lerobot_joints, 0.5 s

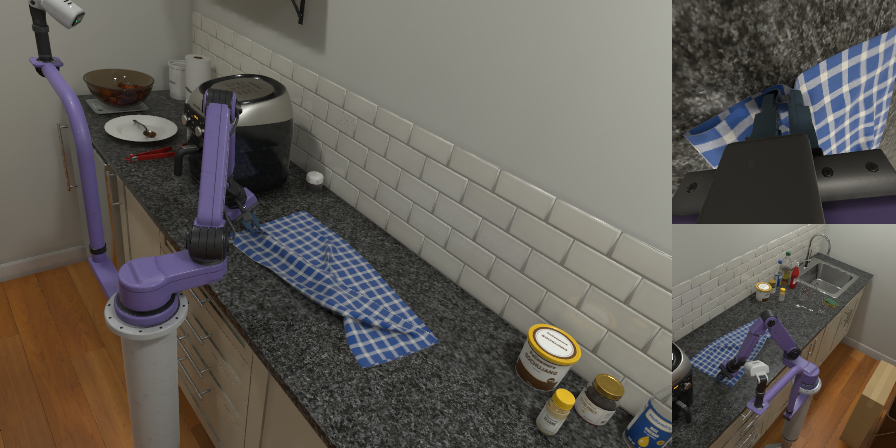R joints 5 -62 30 129 -85 24 45, 400 236 21, 50 2 -86, 86 3 50, 14. Camera -245 -765 809, 60 60 -53, 77 -62 16
{"j1.pos": 5.2, "j2.pos": -62.2, "j3.pos": 29.9, "j4.pos": 128.9, "j5.pos": -84.8, "j6.pos": 24.3, "j7.pos": 45.3, "grip.pos": 15}

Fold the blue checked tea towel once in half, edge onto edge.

{"j1.pos": 4.1, "j2.pos": -61.1, "j3.pos": 28.0, "j4.pos": 129.9, "j5.pos": -82.5, "j6.pos": 24.4, "j7.pos": 42.8, "grip.pos": 8}
